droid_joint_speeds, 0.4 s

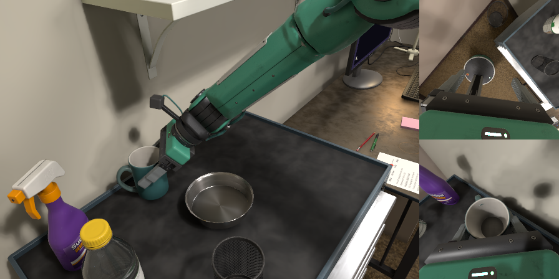R joints -54 134 -7 72 -121 -26 -109, 715 -642 70, 74 14 -65, 18 -98 0, 76. L joints 111 6 -86 90 -69 96 -94, 492 -97 287, 0 0 -100, 0 -100 0, 110. Torso joints 764. Camera 496 -135 526, 11 -80 -59, -99 -9 -7

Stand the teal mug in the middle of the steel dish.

[0.39, 0.07, -0.26, 0.24, -0.08, -0.01, 0.10, 0.40, 0.00, 0.00, 0.00, 0.00, 0.00, 0.00, 0.00, 0.00, 0.000]
